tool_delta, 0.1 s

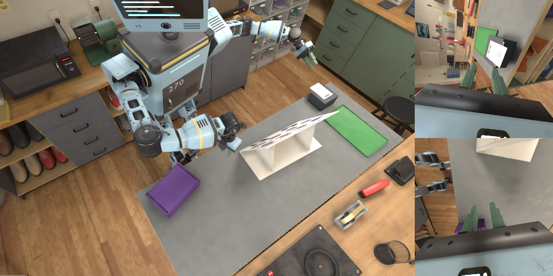R 91 942 527, 1 100 -2, 77 -2 -64, 27. L 628 932 1110, 51 42 -76, -23 91 35, 35. Base. Camera 1114, 0 84 54, 100 -1 0

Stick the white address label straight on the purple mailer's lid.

R501500500500500500500 L502527534501501501500 B500500500
